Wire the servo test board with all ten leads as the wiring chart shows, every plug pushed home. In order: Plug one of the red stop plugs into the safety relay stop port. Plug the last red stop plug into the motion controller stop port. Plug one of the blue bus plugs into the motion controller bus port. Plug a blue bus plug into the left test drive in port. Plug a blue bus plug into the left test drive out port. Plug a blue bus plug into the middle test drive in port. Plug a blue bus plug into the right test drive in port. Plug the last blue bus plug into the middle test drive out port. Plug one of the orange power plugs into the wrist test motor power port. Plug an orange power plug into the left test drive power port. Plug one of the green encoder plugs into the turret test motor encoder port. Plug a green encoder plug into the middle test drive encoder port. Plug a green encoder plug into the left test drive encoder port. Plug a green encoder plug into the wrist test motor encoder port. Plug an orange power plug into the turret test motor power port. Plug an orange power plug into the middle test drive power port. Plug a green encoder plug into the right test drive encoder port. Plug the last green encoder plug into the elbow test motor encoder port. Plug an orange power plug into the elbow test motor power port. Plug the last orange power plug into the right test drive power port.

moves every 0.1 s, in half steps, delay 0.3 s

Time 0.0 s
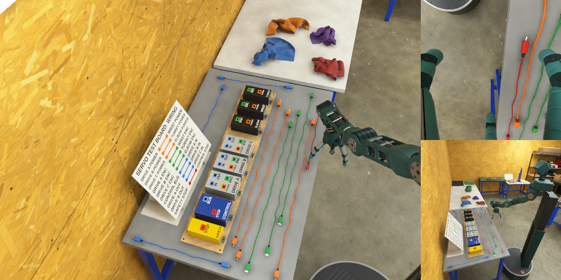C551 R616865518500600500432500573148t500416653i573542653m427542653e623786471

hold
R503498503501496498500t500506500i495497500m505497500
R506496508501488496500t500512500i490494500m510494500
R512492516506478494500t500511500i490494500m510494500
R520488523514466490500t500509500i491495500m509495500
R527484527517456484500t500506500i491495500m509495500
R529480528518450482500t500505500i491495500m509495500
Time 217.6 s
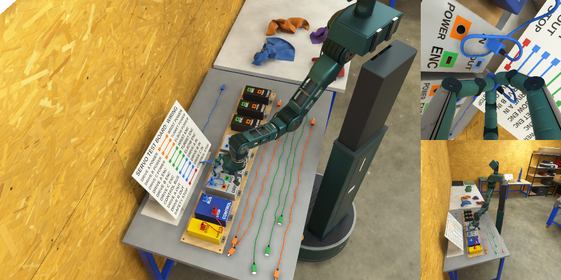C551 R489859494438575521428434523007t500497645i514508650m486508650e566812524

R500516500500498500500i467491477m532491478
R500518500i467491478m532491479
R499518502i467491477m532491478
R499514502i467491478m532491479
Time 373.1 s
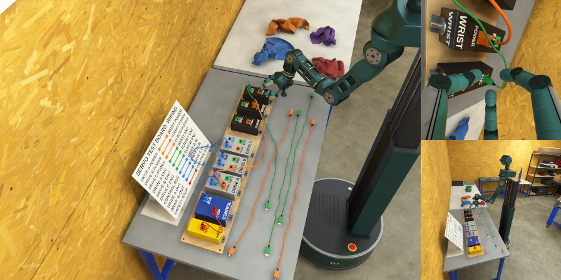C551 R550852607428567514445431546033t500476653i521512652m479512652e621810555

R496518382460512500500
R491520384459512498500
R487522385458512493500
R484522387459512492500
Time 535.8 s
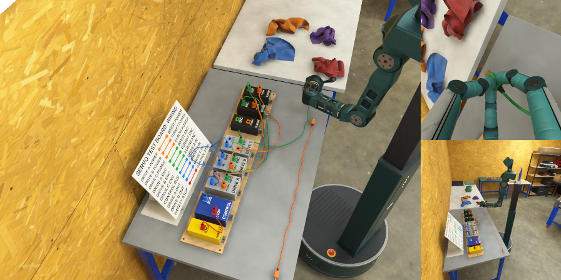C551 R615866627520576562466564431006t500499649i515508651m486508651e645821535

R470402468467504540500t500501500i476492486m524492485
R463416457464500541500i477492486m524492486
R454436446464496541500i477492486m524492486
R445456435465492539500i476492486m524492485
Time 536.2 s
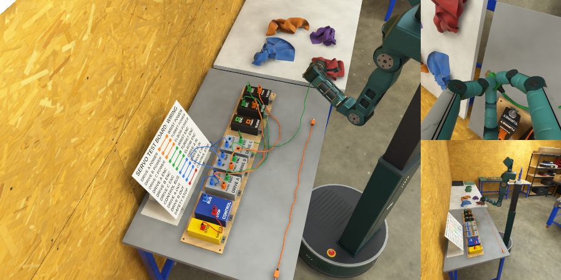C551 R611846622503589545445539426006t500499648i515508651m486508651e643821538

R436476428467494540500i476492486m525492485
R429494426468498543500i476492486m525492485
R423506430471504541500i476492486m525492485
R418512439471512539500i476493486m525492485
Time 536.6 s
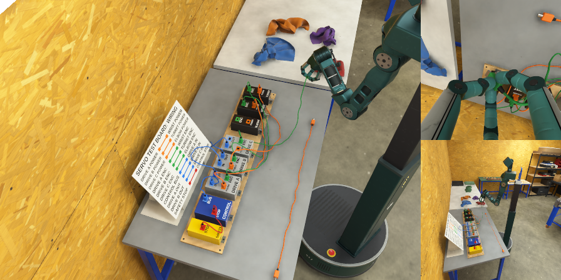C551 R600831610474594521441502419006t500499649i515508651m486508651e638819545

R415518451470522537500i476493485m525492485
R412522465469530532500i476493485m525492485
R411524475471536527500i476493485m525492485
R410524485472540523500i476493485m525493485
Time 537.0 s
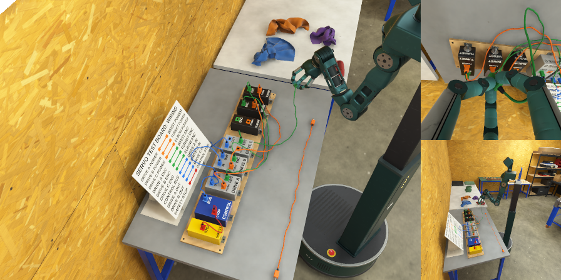C551 R584831595448585503444468423006t500499649i515508651m486508651e638819543

R411524490472542517500t500501500i476493485m525493485
R411524492471544512500i476493485m525493485
R412524492472546508500t500501500i475493485m525493485
R414524495475546505500t500500499i475493485m525493484
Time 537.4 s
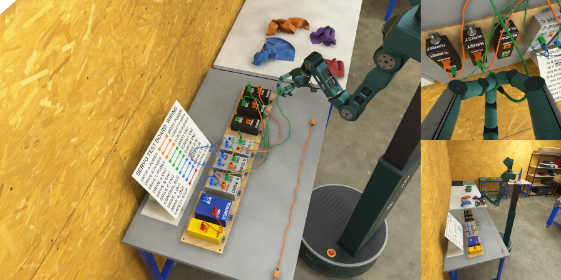C551 R564835588432573501437442447006t500499649i514508651m486508651e635819543

R414524493477546501500t500500499i475493485m525493484
R415524491475546499500t500500501i475493485m525493484
R424524489476542497500t500500501i475493485m525493485
R433526488480536496500i475493485m525493485
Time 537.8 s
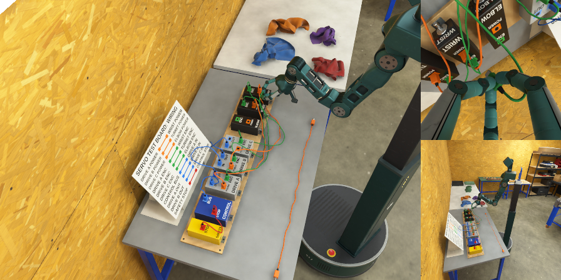C551 R546840586429570510430431482006t500499649i514508651m486508651e625816546

R444532485489526496500i475493485m525493485
R453538482494514498500i475493485m525493485
R462542480i475493485m525493485
R468540482i475493485m525493485
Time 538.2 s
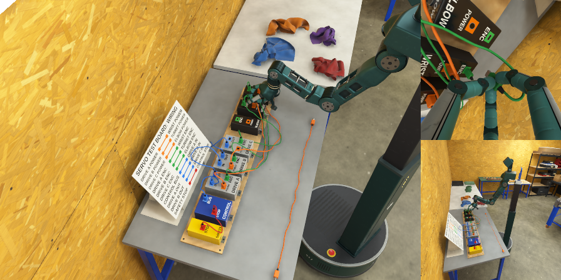C551 R529846584435574519428432516006t500499649i514508651m486508651e611810549

R476536484498500499500i475493485m525493485
R481530488i475493485m525493485
R486524492i475493485m525493485
R491514495i475493485m525493485
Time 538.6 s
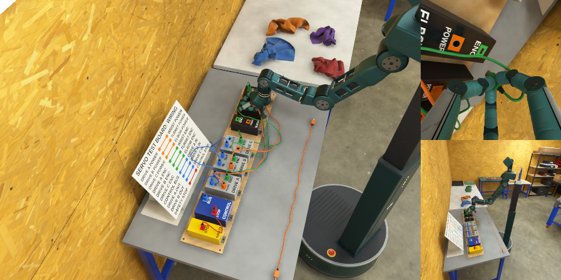C551 R520854580437575522428434522006t500499649i514508651m486508651e605806548

R497508497i475493485m525493485
Rt500509494i481489489m520489489
hold
Rm520488488
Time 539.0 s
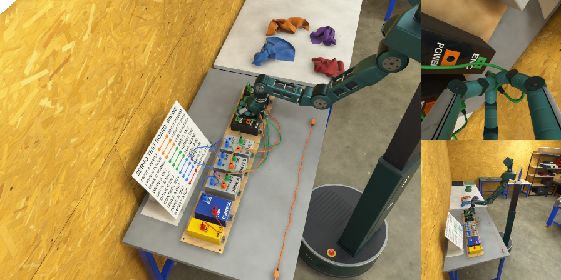C551 R517860578437575521428434523006t500499649i514508651m486508651e603805548

hold
R502500501
R508502502
R513504504499500498500
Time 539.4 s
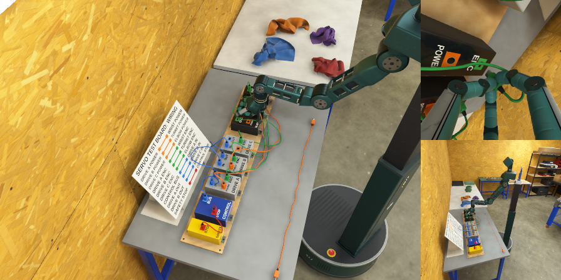C551 R517860578437575521428434522006t500501648i515509651m486508652e603805547

R521506506499500496500
R520508508499500496500
R517510507
R510510503499498498500
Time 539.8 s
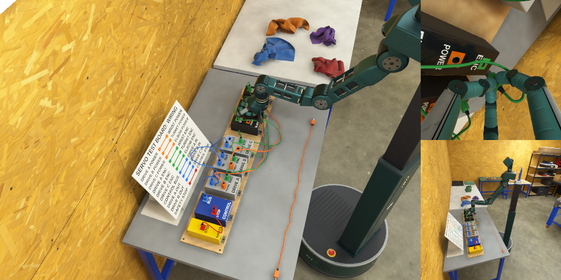C551 R519861579438576521428435523006t500501648i515509651m486508652e603805548

R504512501
R500512500500500500500
R500512500
R501508498
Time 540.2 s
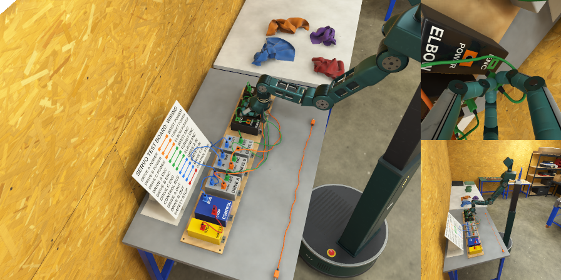C551 R522863580440577520426437522006t500501648i515509651m486508652e605806548

R499504496
R499500491
R496500486
R495500482
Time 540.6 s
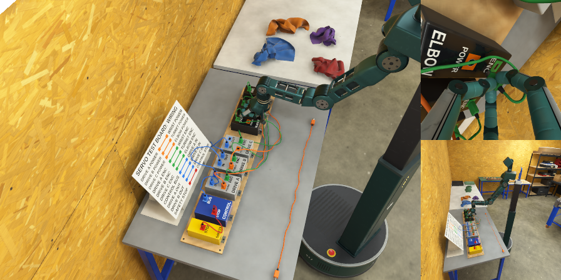C551 R522865580440577520426437523006t500501648i515509651m486508652e605806548

R496500480
R496500480
R496500480
R496500480
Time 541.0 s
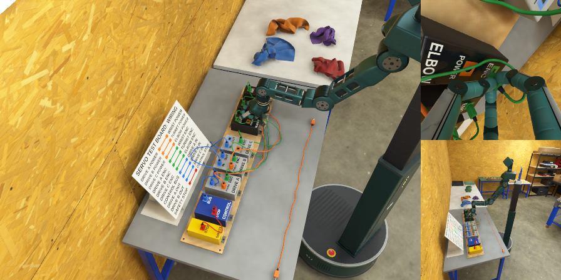C551 R521865576440577520426437523006t500501648i515509651m486508652e605806547

R495498482
R496498484
R499500491
R500500500
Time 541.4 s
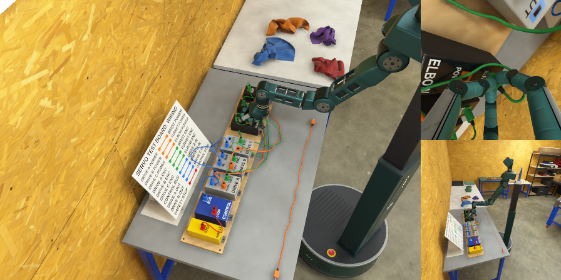C551 R520865572440577520426437523006t500501648i515509651m486508652e605807545

R500496508
R499494516
R497492522
R494488525
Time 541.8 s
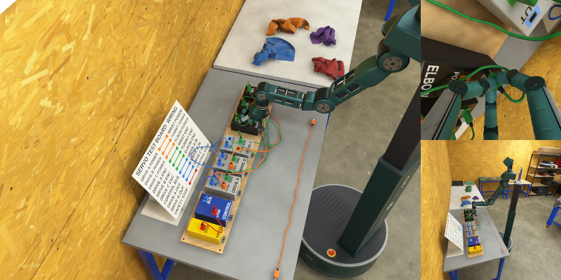C551 R520865571440577520426437523006t500501648i515509651m486508652e605807544

R489482522
R488480517
R490482514
R493490508
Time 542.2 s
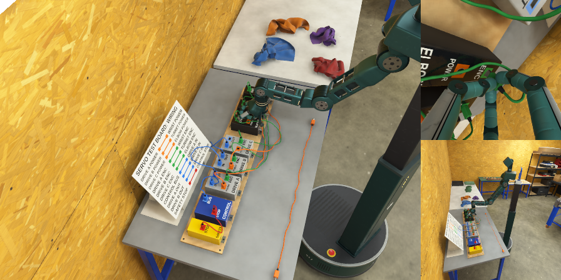C551 R519863575440577520426437523006t500501648i515509651m486508652e603806546

hold
hold
hold
R506500502
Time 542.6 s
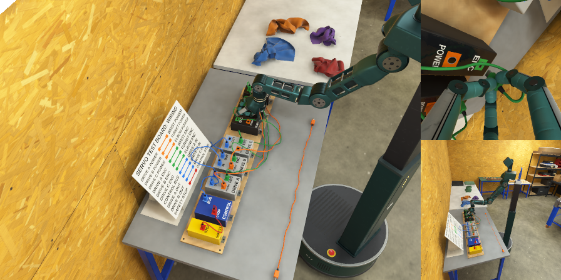C551 R517860578440577520426437523006t500501648i515509651m486508652e601803548

R511502504
R517506507
R520508508502502501500
R519510508
R515510507
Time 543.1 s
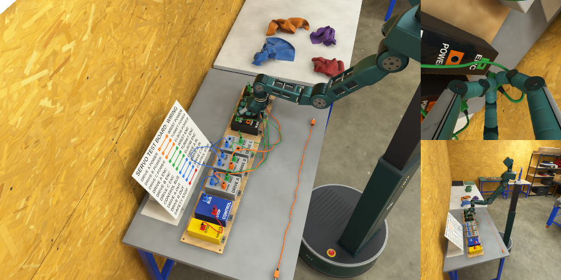C551 R518860578440577520426437523006t500501648i515509651m486508652e602804548

R507512504
R502514501
R500512500
R500510500
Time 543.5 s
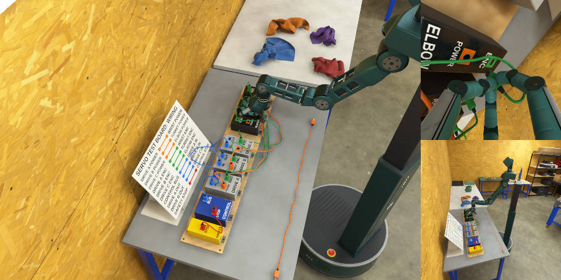C551 R522862580440577521426436523006t500501648i515509651m486508652e605806548

R501506498
R499502496
R499500489
R498500485
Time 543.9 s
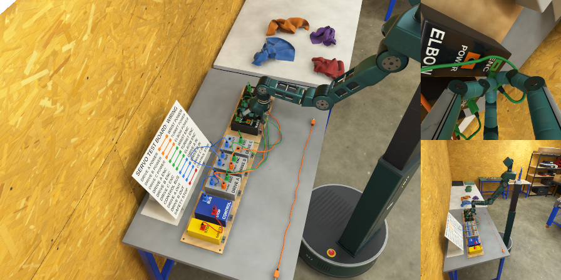C551 R522865580440577521426436523006t500501648i515509651m486508652e605806548

R498500480
R498500480
R498500479
R498500479
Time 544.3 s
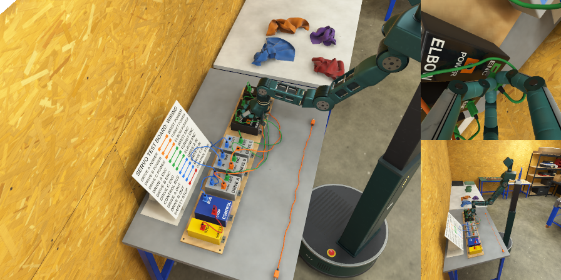C551 R522865578440577521426436523006t500501648i515509651m486508652e605807547

R498500480
R498500480
R498500479
R498500480
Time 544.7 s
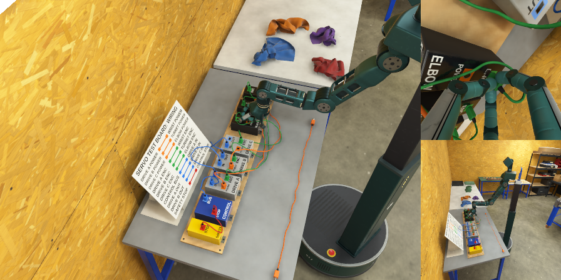C551 R521865573440577521426436523006t500501648i515509651m486508652e606807545

R498500480
R497500482
R499498489
hold
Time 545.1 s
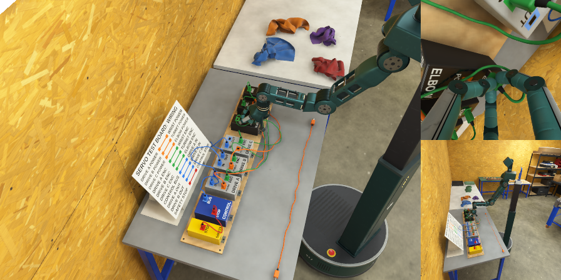C551 R521865568440577521426436523006t500501648i515509651m486508652e606808543

R498498506
R498498514
R497496522
R501494525
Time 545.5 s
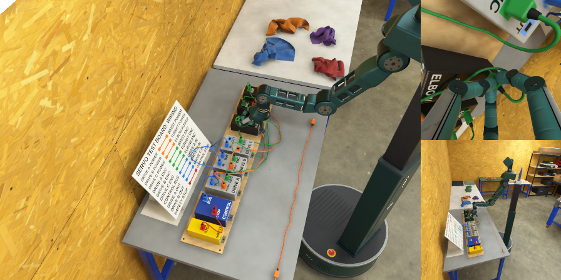C551 R521865567440577521426436523006t500501648i515509651m486508652e606808542

R498494527
R496492526
R491486524
R487480521
